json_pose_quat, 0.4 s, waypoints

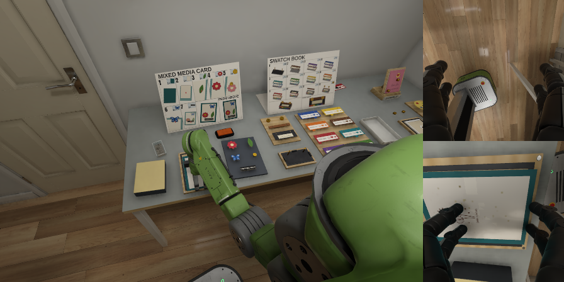R 498 -175 829, 7 -2 -100, -96 25 -8, 93, tips 18 -51 147, 18 58 146, -18 58 146, -18 -51 147. L 363 511 986, 8 3 -100, 93 -37 6, 126, tips 18 74 147, 18 -74 147, -18 -74 147, -18 74 147. Base. Head -27 51. Camera 99 -33 1583, 56 -29 -78, -45 -89 0
{"right": {"position": [0.498, -0.175, 0.829], "rotation": [0.023, -0.610, 0.791, -0.030], "gripper": 0.093, "thumb": [0.018, -0.051, 0.147], "index": [0.018, 0.058, 0.146], "middle": [-0.018, 0.058, 0.146], "ring": [-0.018, -0.051, 0.147]}, "left": {"position": [0.363, 0.511, 0.986], "rotation": [0.009, 0.827, 0.560, 0.043], "gripper": 0.126, "thumb": [0.018, 0.074, 0.147], "index": [0.018, -0.074, 0.147], "middle": [-0.018, -0.074, 0.147], "ring": [-0.018, 0.074, 0.147]}, "base": [0.000, 0.000, 0.000], "head": [-0.470, 0.890]}

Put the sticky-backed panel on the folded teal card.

{"right": {"position": [0.492, -0.174, 0.830], "rotation": [0.024, -0.610, 0.791, -0.032], "gripper": 0.115, "thumb": [0.018, -0.068, 0.147], "index": [0.018, 0.065, 0.148], "middle": [-0.018, 0.065, 0.149], "ring": [-0.018, -0.068, 0.147]}, "left": {"position": [0.364, 0.511, 0.985], "rotation": [0.008, 0.827, 0.560, 0.042]}}
